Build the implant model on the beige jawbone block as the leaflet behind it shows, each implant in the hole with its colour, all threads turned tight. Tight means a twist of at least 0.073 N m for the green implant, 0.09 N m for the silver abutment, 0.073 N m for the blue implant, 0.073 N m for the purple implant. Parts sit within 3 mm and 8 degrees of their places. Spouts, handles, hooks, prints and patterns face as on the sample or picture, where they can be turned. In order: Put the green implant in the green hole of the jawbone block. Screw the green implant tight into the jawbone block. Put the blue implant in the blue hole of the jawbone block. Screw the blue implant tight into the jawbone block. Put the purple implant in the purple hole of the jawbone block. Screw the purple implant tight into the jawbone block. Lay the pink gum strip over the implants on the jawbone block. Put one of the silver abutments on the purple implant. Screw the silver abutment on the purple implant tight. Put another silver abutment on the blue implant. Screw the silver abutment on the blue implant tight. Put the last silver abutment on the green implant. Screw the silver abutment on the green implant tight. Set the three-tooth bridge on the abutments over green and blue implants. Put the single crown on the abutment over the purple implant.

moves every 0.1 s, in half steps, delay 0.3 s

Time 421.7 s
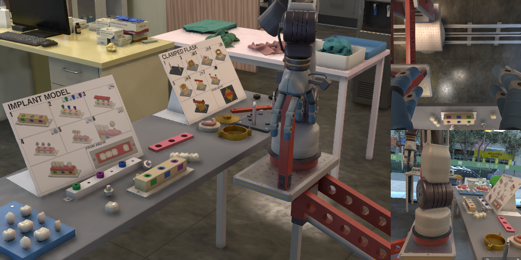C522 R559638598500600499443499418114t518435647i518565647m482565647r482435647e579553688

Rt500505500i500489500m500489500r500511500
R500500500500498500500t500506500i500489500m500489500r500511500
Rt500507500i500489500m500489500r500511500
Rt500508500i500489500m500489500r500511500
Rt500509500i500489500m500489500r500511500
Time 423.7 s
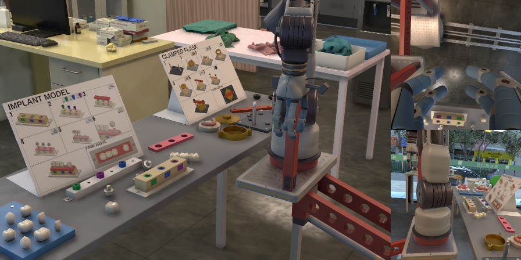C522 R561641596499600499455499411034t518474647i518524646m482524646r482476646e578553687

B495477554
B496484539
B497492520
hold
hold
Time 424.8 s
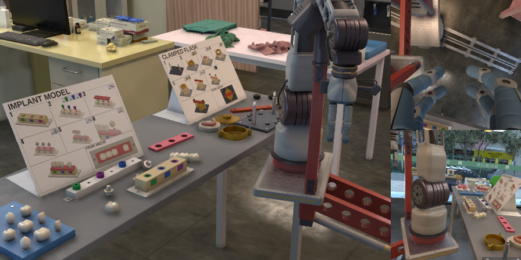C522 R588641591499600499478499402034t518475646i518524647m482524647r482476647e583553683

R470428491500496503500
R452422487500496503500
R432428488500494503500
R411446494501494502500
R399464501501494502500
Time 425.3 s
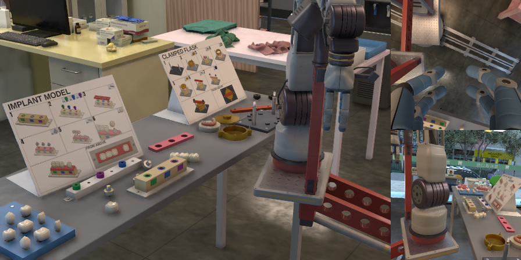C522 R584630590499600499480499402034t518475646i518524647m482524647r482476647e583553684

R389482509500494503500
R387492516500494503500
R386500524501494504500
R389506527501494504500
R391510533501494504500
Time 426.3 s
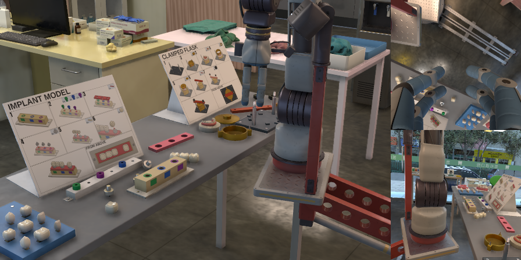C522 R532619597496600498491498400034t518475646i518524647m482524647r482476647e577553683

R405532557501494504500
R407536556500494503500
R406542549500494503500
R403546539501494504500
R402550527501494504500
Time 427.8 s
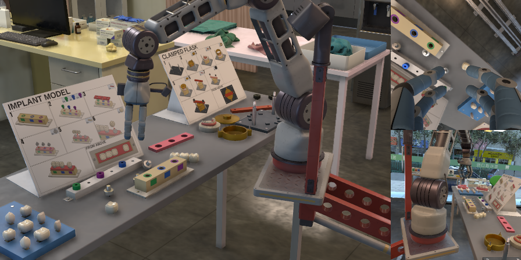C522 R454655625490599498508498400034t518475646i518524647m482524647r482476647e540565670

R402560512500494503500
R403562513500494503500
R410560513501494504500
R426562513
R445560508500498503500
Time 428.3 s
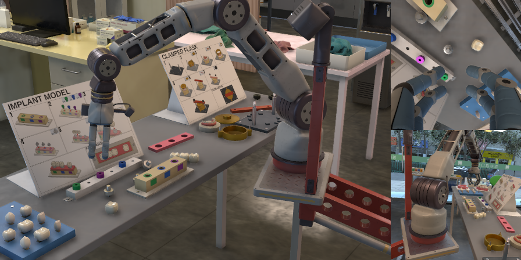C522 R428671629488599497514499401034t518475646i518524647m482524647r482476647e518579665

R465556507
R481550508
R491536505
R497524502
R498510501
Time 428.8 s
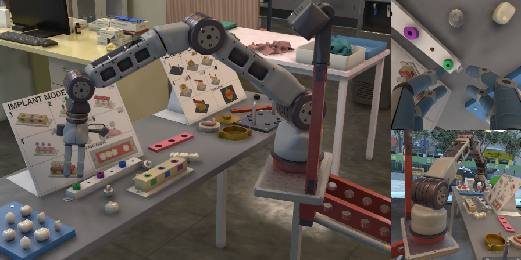C522 R410687632487599497517500401034t518475646i518524647m482524647r482476647e503595664

hold
hold
hold
R500500500500492500500
R498500501502482499500
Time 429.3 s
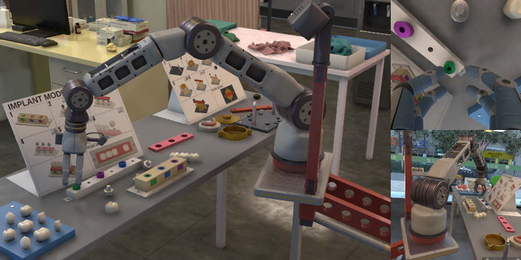C522 R409692633486599497517500401034t518475646i518524647m482524647r482476647e501597664

R496502501502470499500
R494504502500460500500
R494506505500452500500
R494508505500452500500
R496512501500460500500
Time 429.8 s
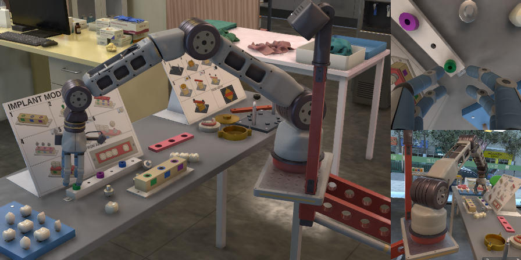C522 R408692633487599496532500405034t518475646i518524647m482524647r482476647e501598664

R497516500498472501500
R498518501500486500500
R500518503500496500500t500501500i500498500m500498500r500502500
R500514500t500505500i500495500m500495500r500505500
R500510500500500500500
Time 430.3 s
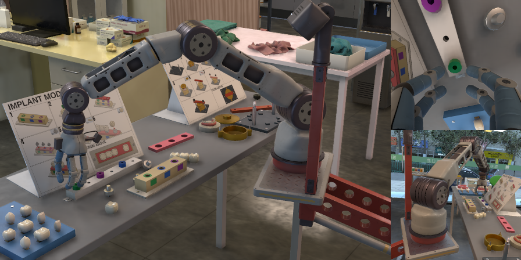C522 R407695633489599492562500422034t518475646i518524647m482524647r482476647e499600665

Rt500505500i500495500m500495500r500505500
Rt500504500i500495500m500495500r500505500
Rt500504500
Rt500505498i500492497m500492497r500508497
Rt500512495i500481492m500483493r500517493
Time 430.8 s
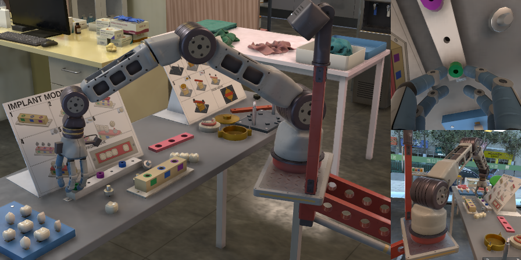C522 R407698633489599492563500422023t518481646i518519647m482519647r482481647e498601665

Rt500519491i500472486m500475487r500525487
R500498500t500519491i500472486m500479489r500521489
Rt500520491i500471486m500483491r500517491
R500494500m500484492r500516492
R500488500
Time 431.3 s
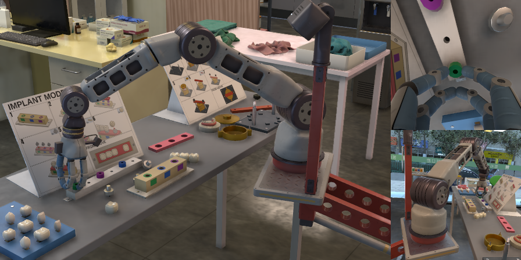C522 R407698633489599492563500422018t518483646i518517646m482505642r482495642e498601665

R500478500
R500470500
R500462500
R502458499
R511462501500494500500i500472487
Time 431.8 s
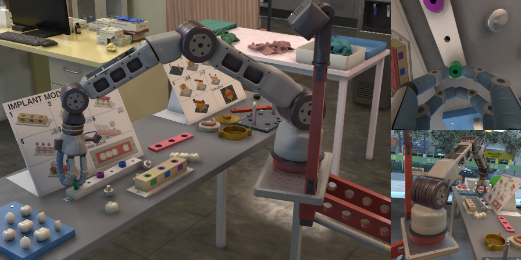C522 R407695633489599492563500422017t518483646i518516646m482505642r482495642e499600666

R524468504500488500500
R549476510502476499500
R574484513500462497500
R599492516500450497500
R615496519502442499500t500519492i500473487m500485492r500515492
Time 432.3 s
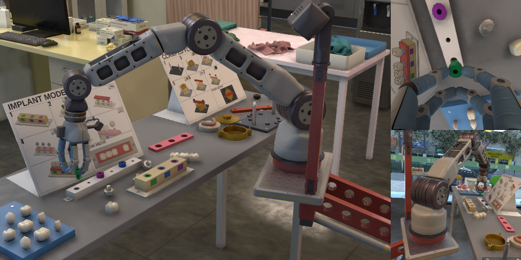C522 R411685634489599491567501426017t518483646i518516646m482505642r482495642e502595667

R621498521502440499500
R620500522500440497500
R615502523499442498500
R610502523499444498500t500518492i500474488m500486493r500514493
R589506519499454498500
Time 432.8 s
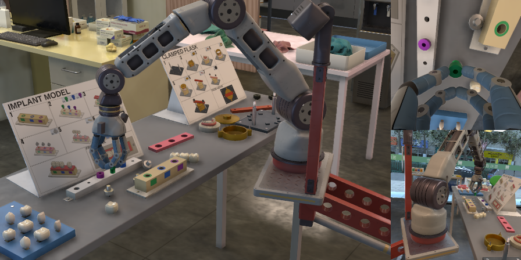C522 R438684638495599489594501465017t518483646i518517646m482505642r482495642e518577671

R562510514499468498500t500518493m500487494r500513494
R535512508499482498500i500475489
R512510503t500517493
Ri500476490m500488494r500512494
R500502500t500515494i500478491m500490495r500510495
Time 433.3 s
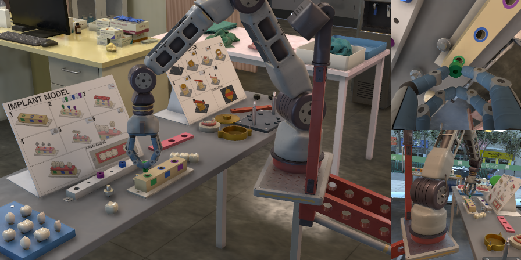C522 R462685643500599487600501505018t518483646i518517646m482505642r482495642e533567676

Rt500493503i500509504m500510504r500490504
Rt500492504
hold
hold
hold
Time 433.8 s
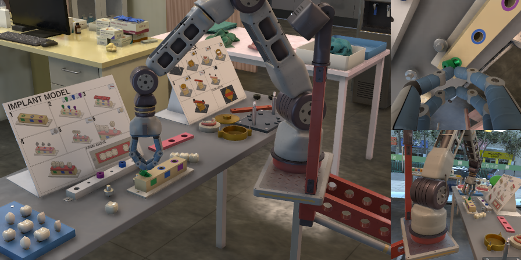C522 R462687643501599486600500506001t518490644i518507643m482508644r482492644e533567676

R500492500
R500482500t500498500i500503500m500502500r500498500
R500472503501508494500t500494500i500506500m500506500r500494500
R500468503503520488500t500491500i500509500m500509500r500491500
R499474506510536477500
R498484507515552468500
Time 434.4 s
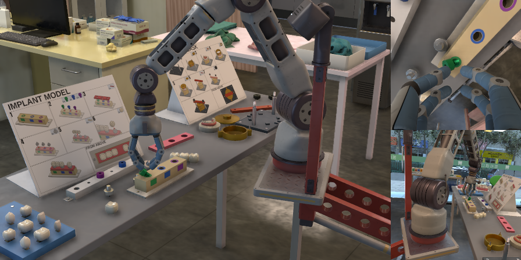C522 R462685643501599486600500506015t518484647i518515646m482515646r482485646e534566676

R497494510520564461500
R497496510525568457500i500501500
R495500507530570458500
R494502505536570459500
R495500504543568461500
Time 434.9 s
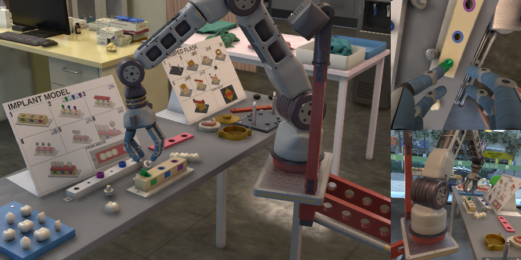C522 R463679645519598492593479469033t518476647i518524646m482524646r482476646e528570675

R492500503546564461500
R491502502548560464500
R488506502551556467500
R490512500544544472500
R493518501535532480500
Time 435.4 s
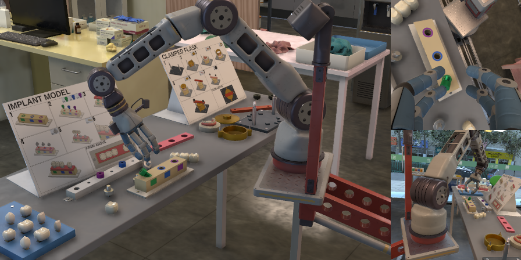C522 R462679646551586500546473415033t518476647i518524646m482524646r482476646e511583671

R496518501520518489500
R497514500509508495500
R500508500
hold
hold
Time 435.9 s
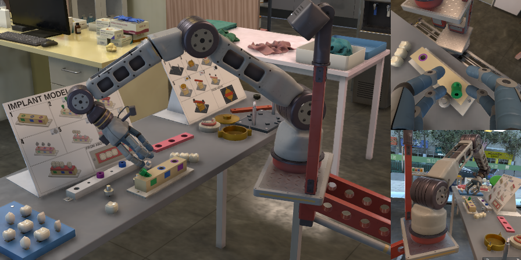C522 R461682647570571506509499400033t518476647i518524646m482524646r482476646e500598668

hold
R500504500
R500510500
R502518499499500498500
R502524499
R500526500
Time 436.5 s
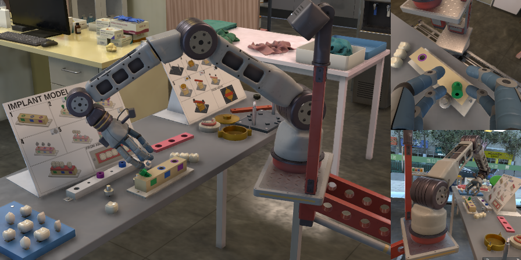C522 R461683647570571506508500400033t518476647i518524646m482524646r482476646e499598668

R500526500t500502500i500499500m500499500r500501500
R500520500t500505500i500495500m500496500r500504500
R500514500
R500506500t500505500m500496500r500504500
Rt500505500i500495500m500496500r500504500
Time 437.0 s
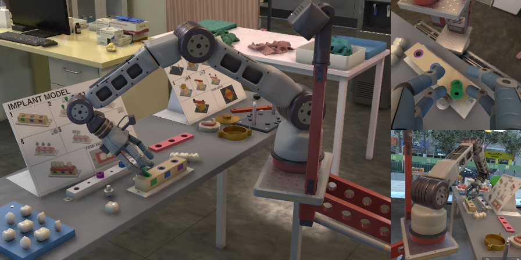C522 R461689647571570505508500400033t518476647i518524646m482524646r482476646e497601667

Rm500496500r500504500
Rt500503500i500496500m500496500r500504500
Rt500502499i500497499m500497499r500503499
Rt500507497i500489496m500488496r500512496
R500494500t500514494i500480491m500478491r500521491
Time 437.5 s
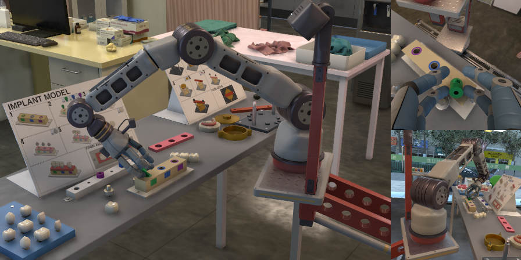C522 R461691647571570505508500400018t518484647i518518646m482519646r482481646e497602667

R500486500t500516492i500477488m500473487r500527487
R500474500t500511495i500485492m500474488r500525488
R500466500498500501500t500492504i500510505m500498501r500502501
R500462500495496504500t500491504i500511505m500498501
R502464503489490506500i500511505m500497501r500503501
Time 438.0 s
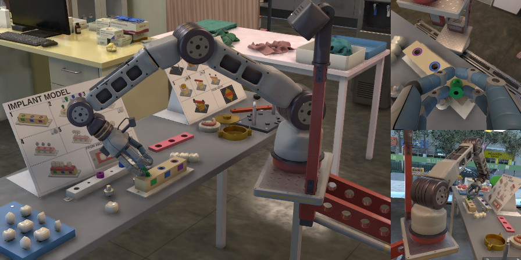C522 R461689647571570505508500400000t518493643i518505642m482517646r482483646e497601667

R507474505477478513500i500506502m500495499
R507486509465464523500r500506499
R509498511455452530500i500500501m500494498
R510508513452442536500i500499500m500493498r500507498
R509512511453436540500i500499500
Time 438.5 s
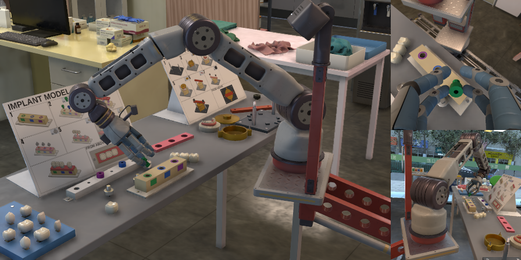C522 R461681647566575504516492402014t518485646i518515646m482518648r482482648e502594669

R507510509457432542500m500492497r500508497
R505510509464430541500
R503512508470428542500m500491497r500509497
R502512506474428544500m500491497r500509496
R501512504480432542500r500510496
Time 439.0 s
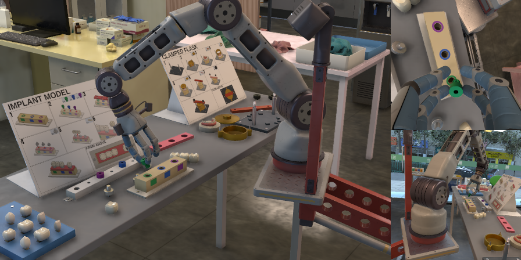C522 R463683650538593498568471433014t518485647i518515647m482518648r482482648e518577674

R500514503486446534500m500490496
R500516503491462525500r500510496
R500514503496478514500m500489496r500511496
R500512500
R499508498501498502500m500488496r500512496
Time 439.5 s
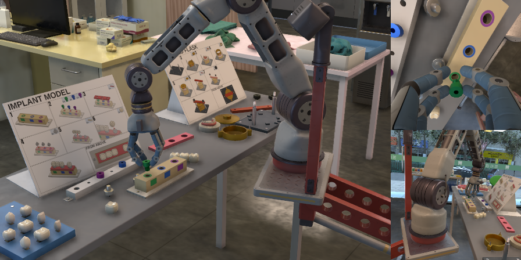C522 R462686651506599491599493489014t518485647i518515647m482518648r482483647e531567678

hold
hold
R500502500501500502500m500487495r500513495
R500502500504500502500
R503506500507500502500m500486495r500514495
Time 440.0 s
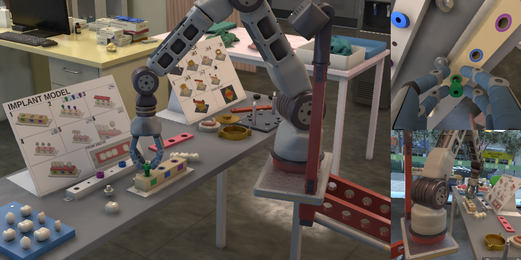C522 R462689651500600490600500499014t518485647i518515647m482517647r482483647e532567678

R503508500
R500512500m500485495
R500514500501502502500m500485494r500515495
R500512500
R500508500500500500500m500484494
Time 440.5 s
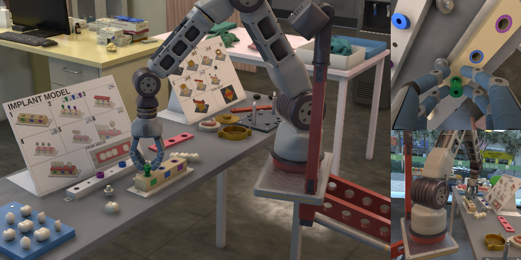C522 R462690651499600493600501499014t518485647i518515647m482517647r482483647e532567677

Rr500516494
Rm500483494
Rr500517494
hold
Rt500498500i500502500m500484494r500515494
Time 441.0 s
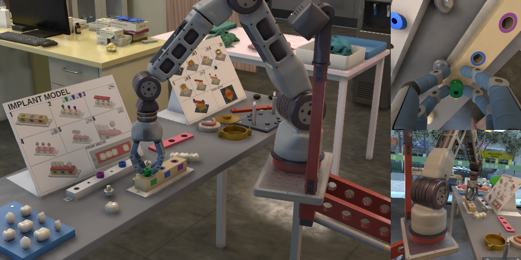C522 R462693651498600494600502499014t518485647i518515647m482517647r482483647e531568677

R500500500t500495500i500506500m500488494r500511495
Rt500492500i500509500m500493495r500506495
R500498500t500493500i500508500m500494495r500505495
Rm500495496r500504496
Rm500496497r500503497
Rm500497498r500502498
R500492500m500498498r500501499
R500490500m500500499r500501500
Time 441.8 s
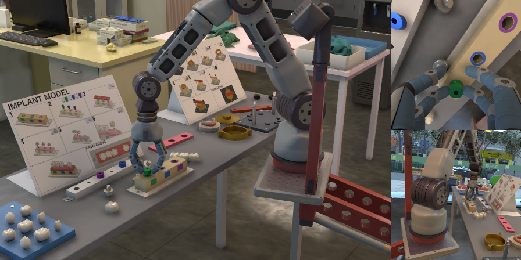C522 R462693651498600494600502499031t518476647i518523647m482518645r482482645e531568677

R500482500m500501500r500500501
R500474500m500502501r500499501
R500468497m500502502r500498501
R501468492497498500500m500504502r500497501
R499476480494494499500m500504502r500496502
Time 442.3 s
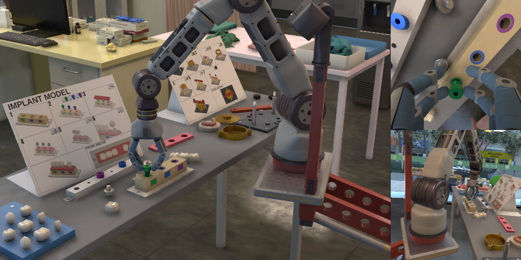C522 R462690651498600494600502499033t518476647i518524647m482519644r482481644e532567677

R501488469493492498500
R500504464492492496500
R501514469490492497500r500499500
R499516480
R501512492
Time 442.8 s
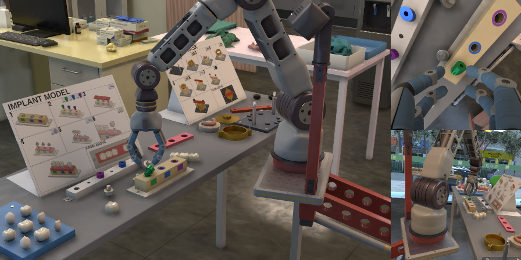C522 R462684647499600491600501502033t518476647i518524647m482523646r482477647e535565677

hold
hold
R500500500
hold
hold
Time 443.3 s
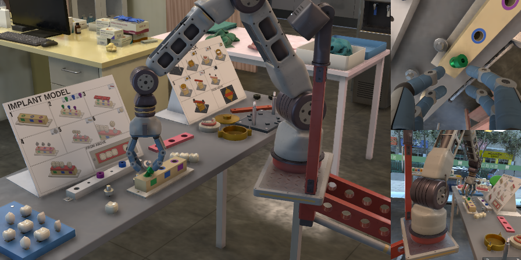C522 R462687642500599486600500506033t518476647i518524647m482524647r482476647e533567676

R500492500499502498500
R498484501498508497500m500501500r500499500
R496478501495526494500
R491476502493546491500
R489482506489568483500
R488492507486586476500
R486500511485596471500
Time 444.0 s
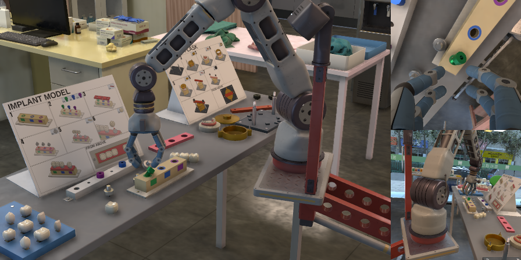C522 R462683643502599484600497493033t518476647i518524647m482524647r482475647e534566677

R487500513485598468500
R490504516485598466500
R494506518486596463500
R497506518487594462500
R498506517488594459500
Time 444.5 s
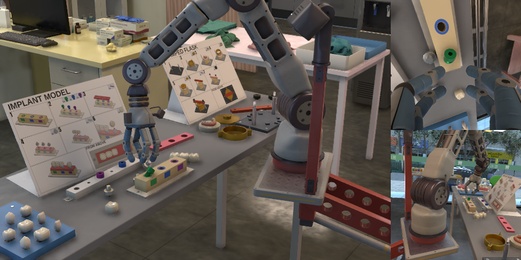C522 R459682645505594468561471426033t518476647i518524647m482525647r482475647e531567681

R502508516488594456500
R505508516488592456500
R508508517488590453500
R510508515487590452500
R514508512486588450500
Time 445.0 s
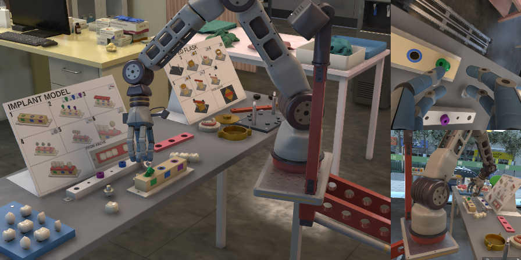C522 R458683649504587452473454415033t518476647i518524647m482525647r482475647e528568687

R516506508485586448500
R516506508485584446500
R517504505485584446500
R517502502484582444500
R517502499484582444500
